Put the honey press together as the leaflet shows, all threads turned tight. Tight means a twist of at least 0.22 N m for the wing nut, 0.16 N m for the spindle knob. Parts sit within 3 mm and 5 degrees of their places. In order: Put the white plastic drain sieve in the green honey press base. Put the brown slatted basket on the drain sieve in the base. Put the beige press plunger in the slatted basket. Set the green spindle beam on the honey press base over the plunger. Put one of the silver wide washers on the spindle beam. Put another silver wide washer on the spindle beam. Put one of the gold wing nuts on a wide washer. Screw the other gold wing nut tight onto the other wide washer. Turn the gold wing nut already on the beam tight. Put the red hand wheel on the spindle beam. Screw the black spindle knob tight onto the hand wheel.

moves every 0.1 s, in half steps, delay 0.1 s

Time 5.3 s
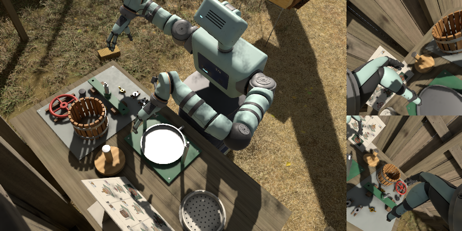C556 R459677453500600500427500432081t513490603i518589604m503590605e462671531 L488705375499600502574499567081t513510603i518411604m503411605e567674347

L510504485513506509500e522550480
L514504476513506511500e526556479
R504498500 L519502468513506513500e534560478
L524502457516504516500e548566477
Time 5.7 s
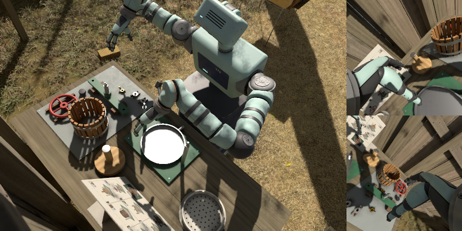C556 R459677453500600500427500432081t513490603i518589604m503590605e462671531 L490706371494599511577498564081t513510603i518411604m503411605e572683342

L530500445514502519500e558572478
L541500433510500521500e566576481
L552500420504496524500e577576486
L563498409499492524500e588572493
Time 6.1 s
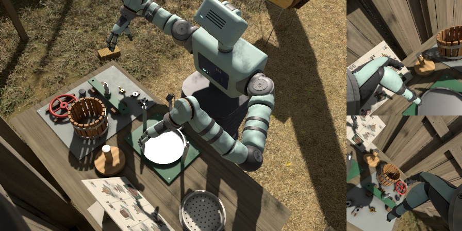C556 R460677453500600500427500432081t513490603i518589604m503590605e462671531 L496707360480596521578502562081t513510603i518411604m503411605e585698337

L578496399492490523500e599566500
L593494394484486522500e607558507
L609492392476482519500e612550516
L622486397467480513500e615536524
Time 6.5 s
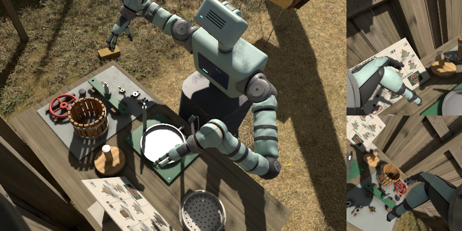C556 R460677453500600500427500432081t513490603i518589604m503590605e462671531 L512706337461591514571520567081t513510603i518411604m503410605e608712337

L631482406462480506500e616522530
L631486424462482500500e612510537
L625498441467484493500e609500543
L610514458479488490500e599492546
